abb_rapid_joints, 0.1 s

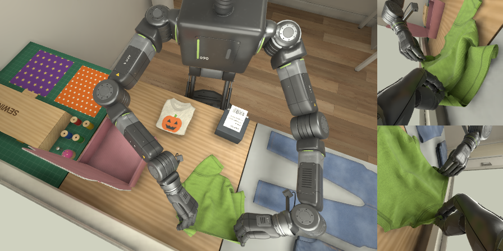R joints 86 22 -84 76 53 -35 -23, 702 -16 112, 69 -11 -72, 24 97 8, 0, tips 15 47 122, 21 58 127, 4 55 125, -13 48 122, -27 50 109. L joints 73 29 -47 51 97 -65 -108, 710 204 83, 60 -14 -79, 16 99 -5, 0, tips 17 -50 120, 22 -60 126, 4 -54 124, -12 -50 120, -28 -53 110. Torso joints 207. Base. Camera 613 -1 779, -36 -8 -93, -19 98 -1
T_ROB_R: MoveAbsJ [86.2,22.3,-83.8,75.8,52.8,-34.8,-22.9], vmax, fine, tool0;
T_ROB_R: g_MoveTo 0.0;
T_ROB_R: Set_thumb [14.5,46.9,121.6];
T_ROB_R: Set_index [20.7,58.0,126.7];
T_ROB_R: Set_middle [3.6,54.9,125.3];
T_ROB_R: Set_ring [-12.8,48.5,121.8];
T_ROB_R: Set_little [-27.2,50.2,109.3];
T_ROB_L: MoveAbsJ [73.0,29.3,-46.8,50.7,97.3,-65.1,-107.6], vmax, fine, tool0;
T_ROB_L: g_MoveTo 0.0;
T_ROB_L: Set_thumb [17.0,-49.9,120.3];
T_ROB_L: Set_index [21.8,-60.0,126.0];
T_ROB_L: Set_middle [4.2,-53.9,124.3];
T_ROB_L: Set_ring [-12.1,-49.7,120.4];
T_ROB_L: Set_little [-27.9,-53.3,109.6];
Set_torso [206.7];
Set_base [0.0,0.0,0.0];

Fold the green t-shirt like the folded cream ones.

T_ROB_R: MoveAbsJ [85.4,20.3,-83.7,73.5,50.9,-34.3,-22.1], vmax, fine, tool0;
T_ROB_R: Set_thumb [19.2,72.8,106.4];
T_ROB_R: Set_index [19.6,34.2,116.1];
T_ROB_R: Set_middle [4.7,44.3,119.9];
T_ROB_R: Set_ring [-12.8,48.9,121.8];
T_ROB_R: Set_little [-27.1,50.2,109.3];
T_ROB_L: MoveAbsJ [73.1,28.4,-45.8,47.1,97.5,-63.8,-110.5], vmax, fine, tool0;
T_ROB_L: Set_thumb [19.5,-72.2,107.3];
T_ROB_L: Set_index [19.8,-38.2,116.8];
T_ROB_L: Set_middle [4.8,-45.8,120.1];
T_ROB_L: Set_ring [-11.7,-48.4,119.8];
T_ROB_L: Set_little [-28.0,-53.3,109.6];
